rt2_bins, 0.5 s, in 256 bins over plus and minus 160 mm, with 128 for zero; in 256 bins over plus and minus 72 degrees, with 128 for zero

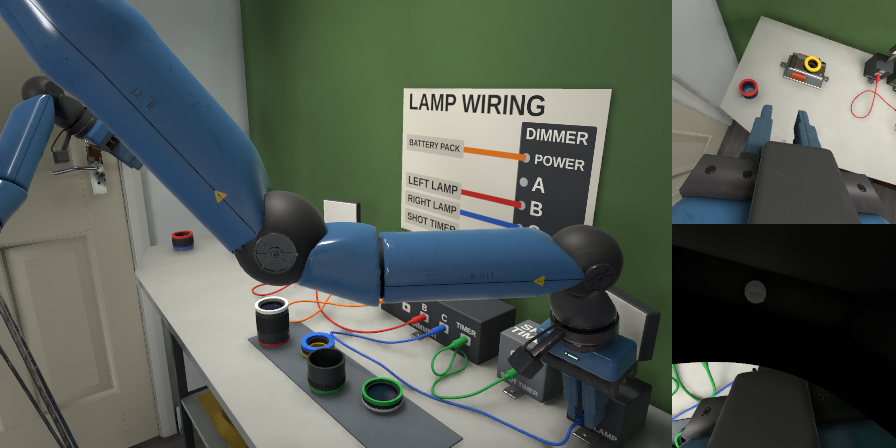R 459 -666 46, 25 -9 -96, -35 -94 0, 11. L 483 317 276, 70 -14 -70, -20 -98 0, 30. Base. Camera -127 -714 448, 77 57 -29, 59 -81 -2

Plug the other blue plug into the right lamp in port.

0 128 128 128 128 128 129 189 128 128 128 128 128 128 173 128 128 128
